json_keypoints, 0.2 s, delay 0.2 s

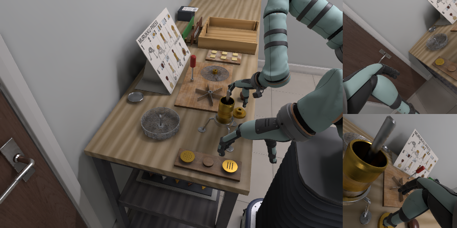R 405 -172 117, 7 -3 -100, 83 -56 7, 65, tips 13 3 106, 18 79 107, 4 82 105. L 381 260 319, 0 0 -100, -100 0 0, 81, tips 13 10 103, 18 -89 104, 3 -90 105. Base. Camera 440 589 709, 22 -70 -68, -96 -28 -2
{"right": {"points": [396.4, -168.7, 236.9, 369.7, -148.4, 114.1, 439.8, -195.6, 120.3], "thumb": [12.7, 2.7, 106.0], "index": [17.7, 78.5, 106.6], "middle": [3.6, 81.6, 105.4]}, "left": {"points": [380.7, 260.7, 439.4, 330.5, 260.4, 319.3, 431.1, 260.5, 319.4], "thumb": [12.7, 10.3, 103.3], "index": [17.8, -89.0, 104.3], "middle": [3.4, -89.5, 105.2]}, "base": [0.0, 0.0, 0.000]}

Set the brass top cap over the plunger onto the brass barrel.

{"right": {"points": [387.0, -213.3, 200.7, 355.9, -178.6, 80.3, 419.6, -249.2, 81.0], "thumb": [12.7, -4.1, 105.1], "index": [17.8, 83.4, 105.8], "middle": [3.6, 83.2, 105.4]}, "left": {"points": [380.7, 260.3, 439.4, 330.5, 260.1, 319.3, 431.1, 260.2, 319.5]}, "base": [-0.1, -0.1, 0.000]}
